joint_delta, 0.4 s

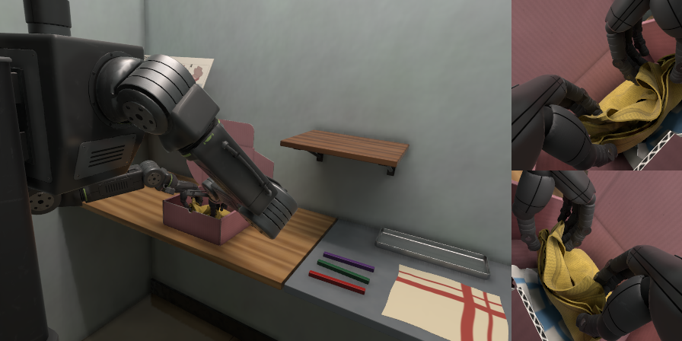R joints 35 30 -66 94 11 -42 48, 532 -37 67, 19 16 -97, 88 40 24, 26, tips 13 20 104, 17 59 105, 3 59 105, -11 59 102, -24 61 92. L joints 12 13 -31 95 8 -43 16, 540 49 67, 27 -17 -95, -89 32 -31, 27, tips 12 -19 104, 18 -59 105, 3 -59 105, -11 -59 103, -24 -61 92. Torso joints 822. Base. Camera -332 -563 528, 87 39 -29, 42 -90 7

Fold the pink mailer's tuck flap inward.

R523525514579535432495499t500500500i500501500m500500500r500500500l500500500 L508522511589523415503499t500500500i500500500m500500500r500500500l500500501 B500500500
